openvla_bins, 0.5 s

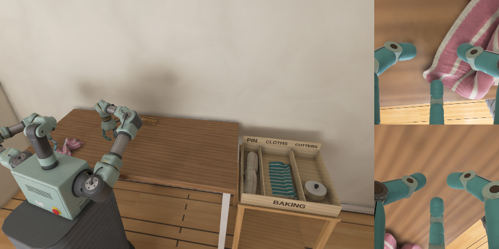R -475 86 1536, 8 79 61, -13 61 -78, 29, tips 0 -23 146, 19 11 147, -19 11 147. L -927 171 1596, 2 83 55, 98 -13 16, 54, tips 0 35 146, 30 -17 146, -31 -17 147. Base. Camera 1880, -2 -83 -55

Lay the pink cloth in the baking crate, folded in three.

128 128 128 128 128 128 52 128 128 128 128 128 128 128 128 128 128 131 130 128 128 128 86 128 124 128 125 130 128 131 129 128 128 128 128
